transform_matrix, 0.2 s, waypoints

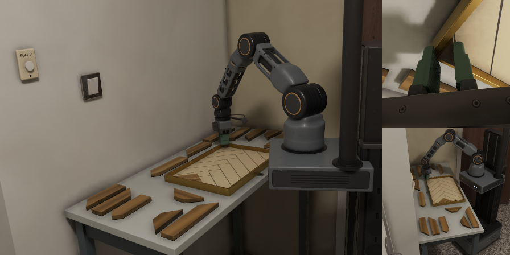R 395 -347 42, 0 0 -100, -36 93 0, 20. Base. Camera 145 1382 602, 22 -94 -27, -98 -21 -7
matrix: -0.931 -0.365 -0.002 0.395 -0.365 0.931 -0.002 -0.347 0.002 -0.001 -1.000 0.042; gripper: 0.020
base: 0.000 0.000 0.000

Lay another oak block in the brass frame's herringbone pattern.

matrix: -0.931 -0.365 0.002 0.396 -0.365 0.931 -0.005 -0.348 0.000 -0.005 -1.000 0.042; gripper: 0.035
